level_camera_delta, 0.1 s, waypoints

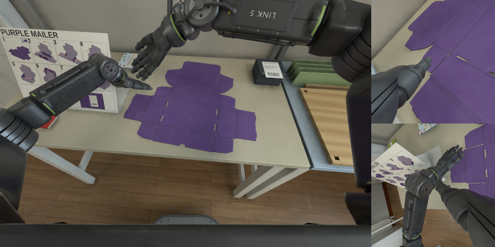R -147 217 352, -94 -1 -34, -15 90 41, 21, tips 47 87 62, 22 118 84, 4 124 92, -15 121 82, -34 105 70. L -195 505 464, 2 97 -25, -44 -21 -87, 24, tips 47 -87 62, 22 -118 85, 3 -129 85, -15 -122 82, -33 -104 71. Base. Head 0 55. Camera 1374, 0 83 56, 100 0 0

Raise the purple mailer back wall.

R516458527440528540502t500500500i500501498m500505494r500500500l500500500 L501500500500500500501t501501500i500498496m500500500r500500500l500500500 B500500500
